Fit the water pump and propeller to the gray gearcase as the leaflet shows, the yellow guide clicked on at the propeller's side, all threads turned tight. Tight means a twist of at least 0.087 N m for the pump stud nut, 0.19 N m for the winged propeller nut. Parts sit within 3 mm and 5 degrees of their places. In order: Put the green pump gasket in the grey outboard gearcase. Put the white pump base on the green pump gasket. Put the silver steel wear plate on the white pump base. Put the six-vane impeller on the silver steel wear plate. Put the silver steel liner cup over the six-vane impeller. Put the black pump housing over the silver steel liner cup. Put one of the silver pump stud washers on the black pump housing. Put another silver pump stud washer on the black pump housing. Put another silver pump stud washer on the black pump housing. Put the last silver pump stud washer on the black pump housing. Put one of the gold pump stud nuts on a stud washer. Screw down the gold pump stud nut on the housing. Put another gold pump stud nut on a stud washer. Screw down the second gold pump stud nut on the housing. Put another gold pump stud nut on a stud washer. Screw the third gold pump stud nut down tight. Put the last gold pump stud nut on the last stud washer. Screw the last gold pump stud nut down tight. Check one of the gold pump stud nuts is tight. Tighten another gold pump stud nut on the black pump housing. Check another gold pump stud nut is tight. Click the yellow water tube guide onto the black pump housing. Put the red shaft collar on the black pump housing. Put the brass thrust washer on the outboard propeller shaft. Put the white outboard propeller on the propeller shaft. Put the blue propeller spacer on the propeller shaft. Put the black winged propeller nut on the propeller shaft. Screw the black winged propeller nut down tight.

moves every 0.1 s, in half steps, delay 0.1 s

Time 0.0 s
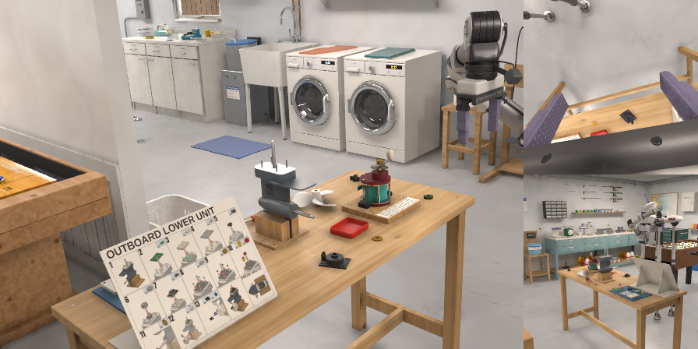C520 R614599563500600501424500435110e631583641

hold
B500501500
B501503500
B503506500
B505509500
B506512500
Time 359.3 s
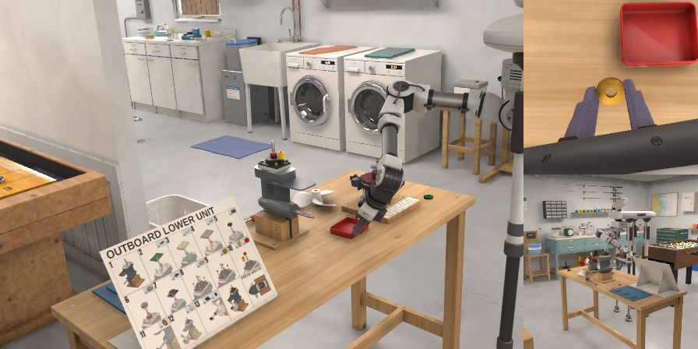C520 R560703673460582541554485583031e605611726

R447470471545500542500
R449470471545500542500
R449468473547500543500
R451468473545500542500
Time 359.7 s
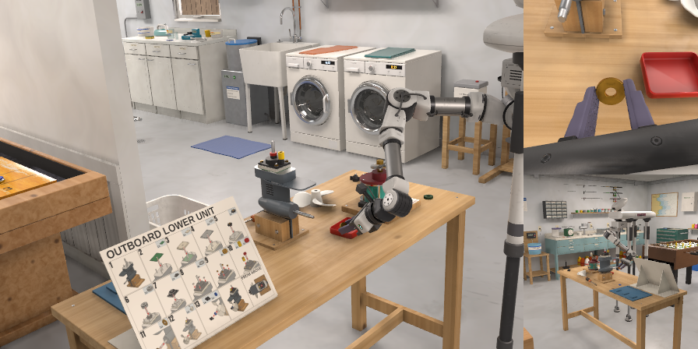C520 R549696667439550562560478577031e600613703

R455470476543500540500
R458472482538498535500
R465480493529498526500
R473488503516500516500
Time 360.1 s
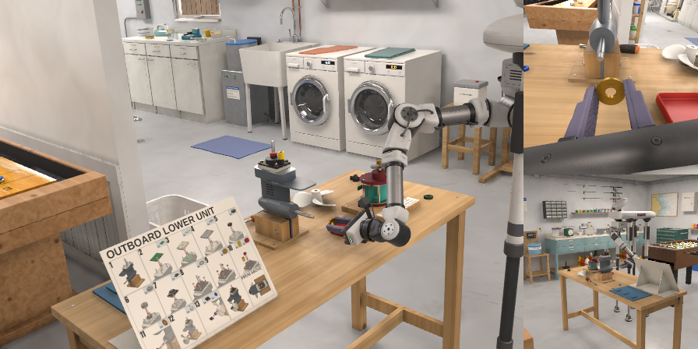C520 R539690662430511571567474570031e601621683

R485494504507500507500
hold
hold
R500502502500500500500
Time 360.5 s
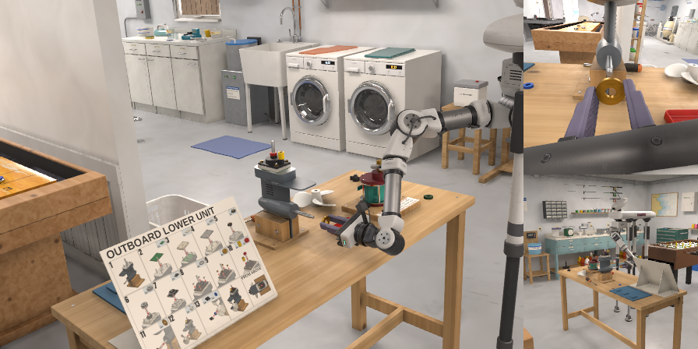C520 R536688662430500571569474568031e601624680

R497500504
R488498513
R475496523500498502500
R466498532
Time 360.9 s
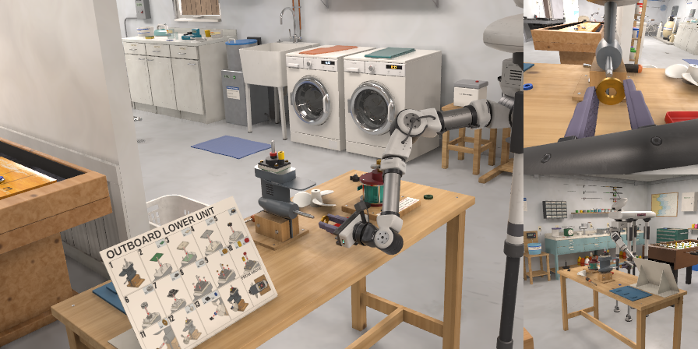C520 R534688664430500571569474568031e601624680

R465500534500498500500
R472500531
R479500521
R489500511
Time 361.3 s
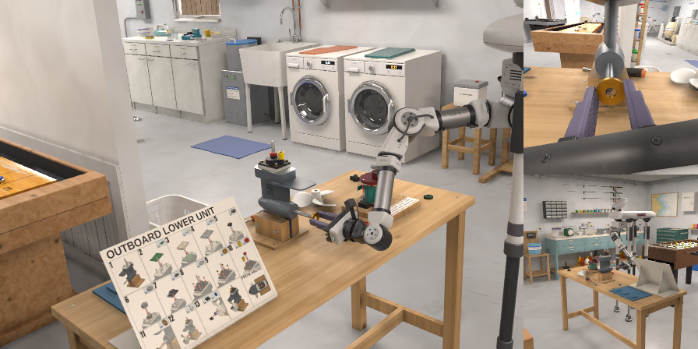C520 R527688670429500570568474569031e600623684

R495500505
hold
hold
R491498505
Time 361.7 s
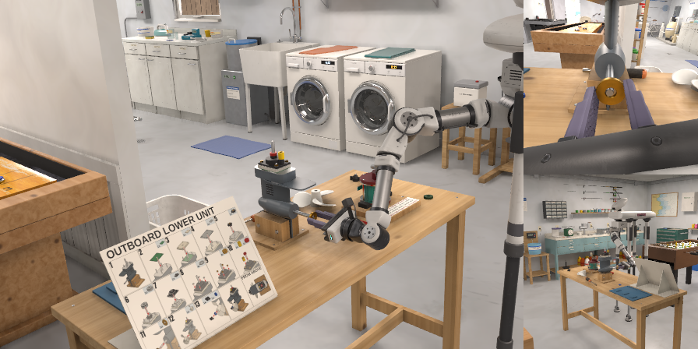C520 R526688671429500570568474569031e600624685

R484498512
hold
hold
hold
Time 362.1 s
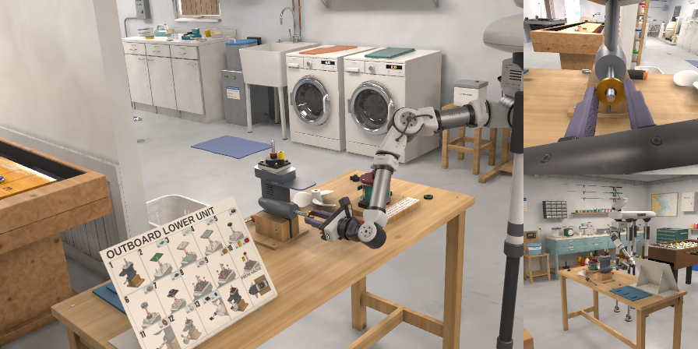C520 R524687673429500570568474569031e600624686

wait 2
R488500513
R477500525
R467500534
R465498534
R465498534
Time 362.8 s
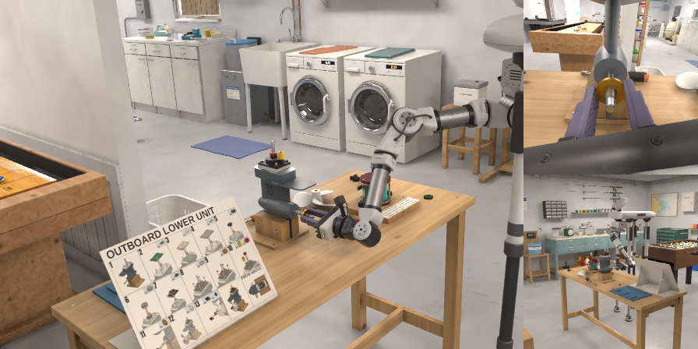C520 R520688677429500570568474569031e600624688

R467500534e499512524
R474500529e499516524
R481498522e498510514
R489498511
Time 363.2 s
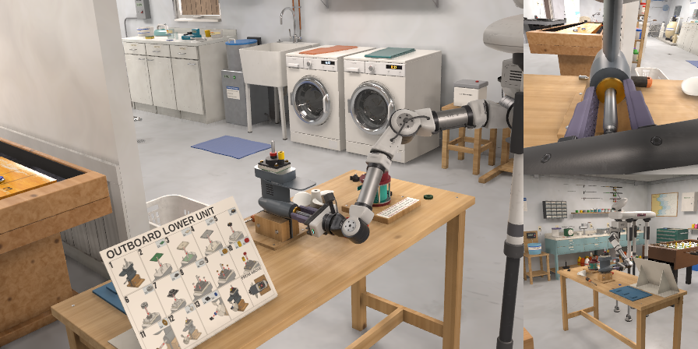C520 R514688683429500570568474569031e600626692

hold
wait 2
R497500504500500500511
hold
hold
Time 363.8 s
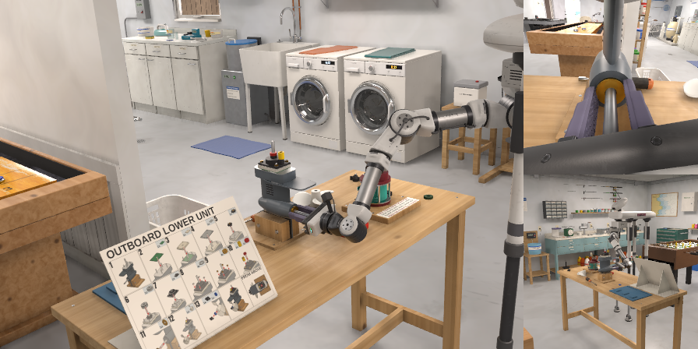C520 R512687684429500570568474569031e600627692

hold
hold
hold
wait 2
R523498481500500500513
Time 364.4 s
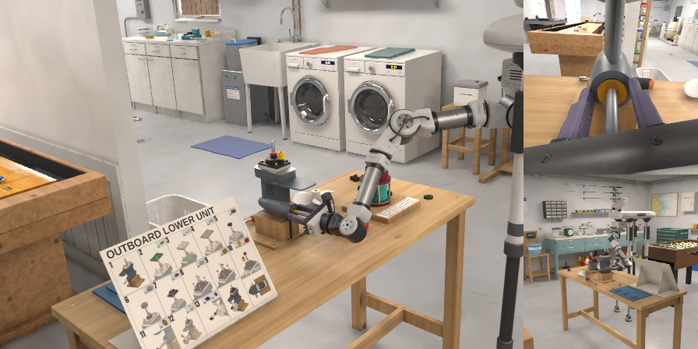C520 R512687684429500570568474569041e600627692

R546500458499498496500
R557506437493486477500
R555508437488476456500
R552508442485468446500
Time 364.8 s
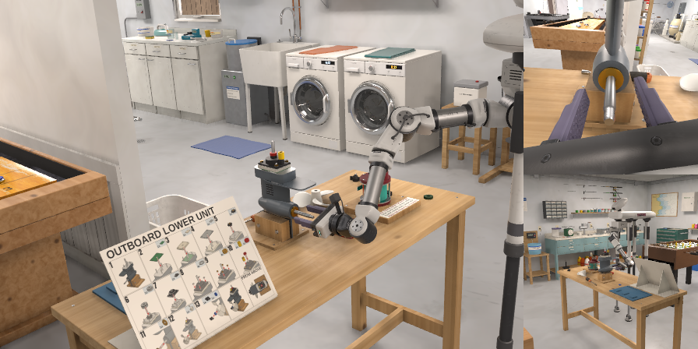C520 R519688677426506567563471572054e600623692

R549508448487464444500
R551504452489460444500e513432568
R552498456491458444500e516444575
R555490463495458445500e521458587
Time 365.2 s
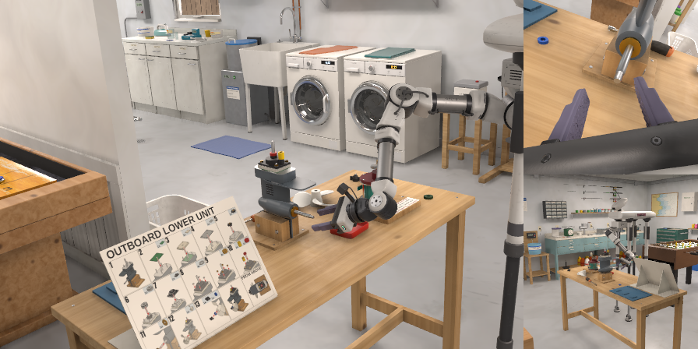C520 R530689666421540547530459586054e601607704

R554484471497456445500e525466588
R553478483499456445500e529474589
R552472491501456446500e530478581
R551470499503458446500e530474564
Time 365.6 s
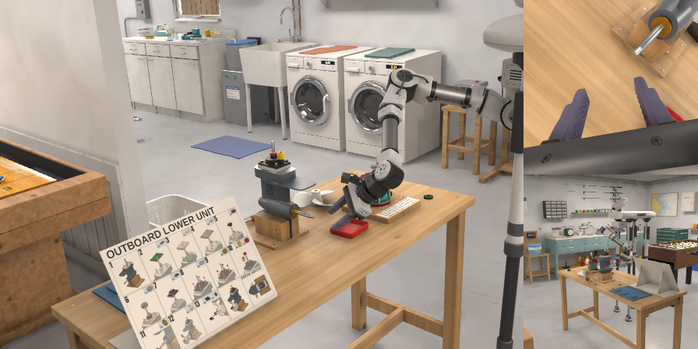C520 R541687660433570523486457589054e606599721

R548470502503458446500
R548470504501458446500
R546468504499458445500
R548468504499456445500
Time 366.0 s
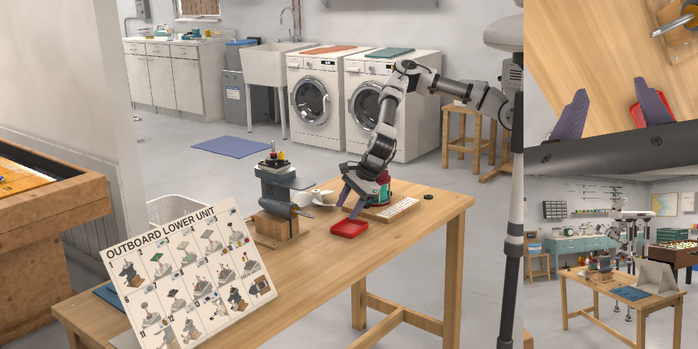C520 R552681661459591509447468578054e612594732

R550470503499456447500
R552472501498454455500
R551478499498454467500
R539496497500464482500
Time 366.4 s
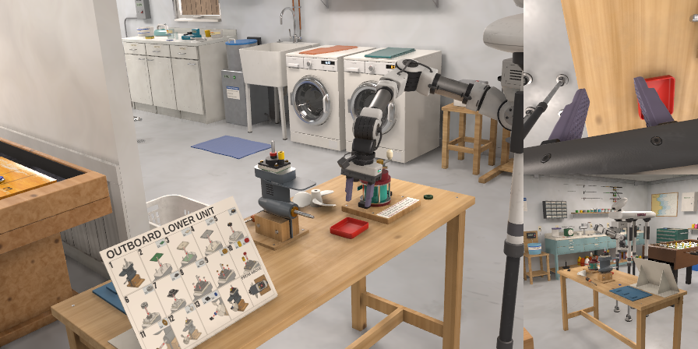C520 R562674661492600501418493556054e613595737

R525512497501476494500
R510514497
R504506501500496500500
hold
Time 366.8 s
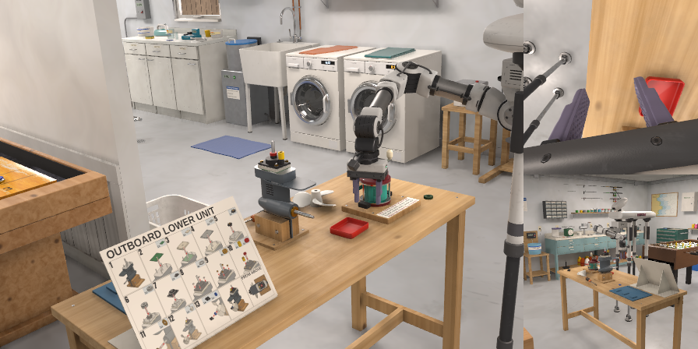C520 R568675661500600500408500540054e613597738

hold
R488492529
R478484562
R469486599
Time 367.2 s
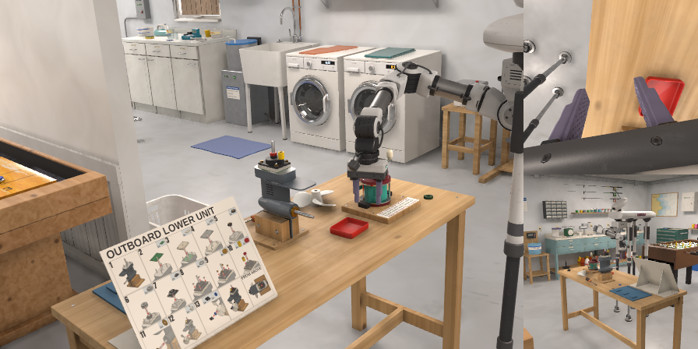C520 R567674662500600500408500539054e614597739

R462494618
R458500632
R456502633
R458502634
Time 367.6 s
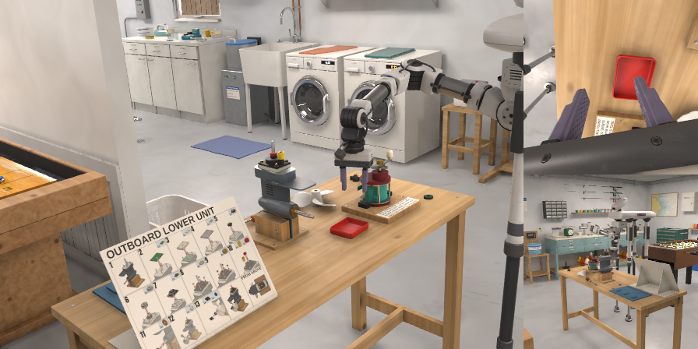C520 R560673685500600500408500539054e621598751

R458500632
R458500634
R456502633
R456504631
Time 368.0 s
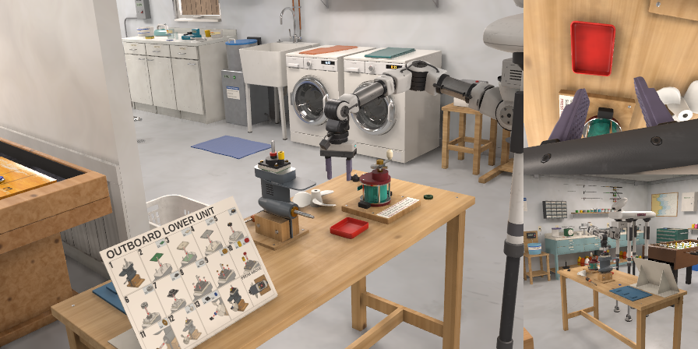C520 R551673712500600499408500539054e628601759

R458506632
R458512632
R459520630
R462538616
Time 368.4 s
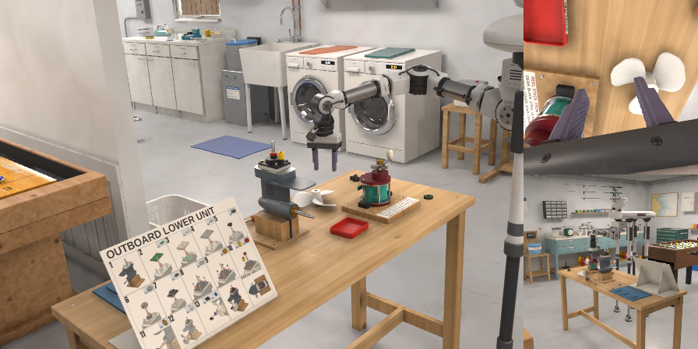C520 R542674740500600499408500539054e629606762

R469554597
R479560564
R487552535
R494530511
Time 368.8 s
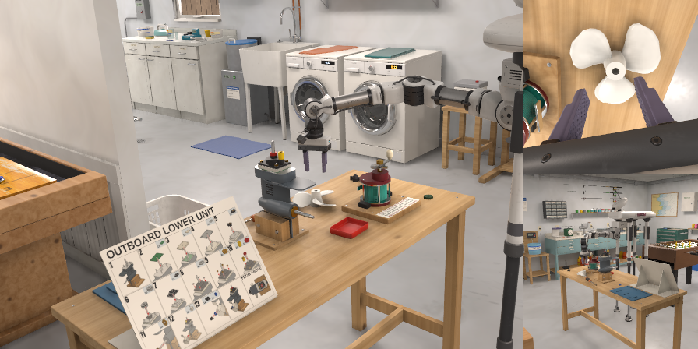C520 R535683760500600499408501539054e626615760

R498510502
hold
hold
hold
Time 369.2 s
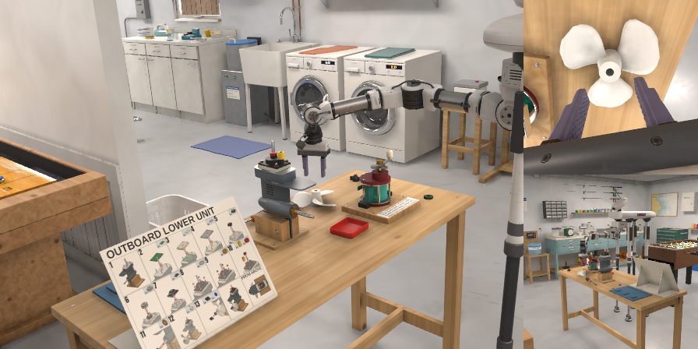C520 R534687762500600500408500539054e625617760

hold
R498500498
hold
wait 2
R500526500500504500500
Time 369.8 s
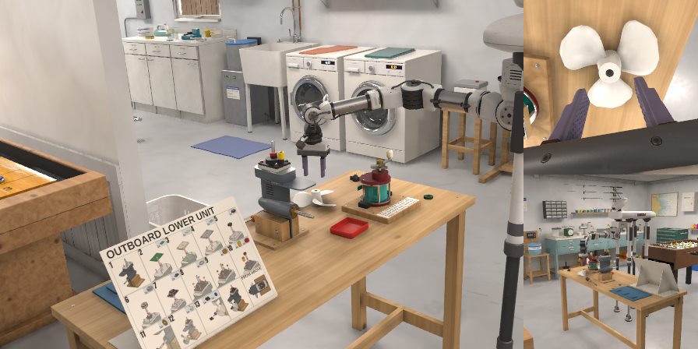C520 R534687761500600500408500539054e625617759

R500550498500508500500
R500560498
R500548500502504500500
R500526500
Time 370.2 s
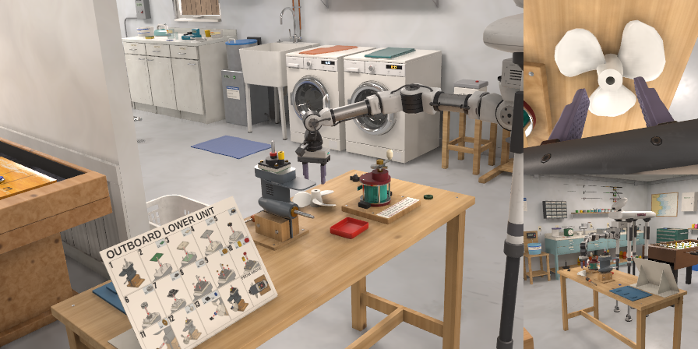C520 R534695761500600500409500543054e624621759

hold
R500500500
hold
R500502502
R502516502
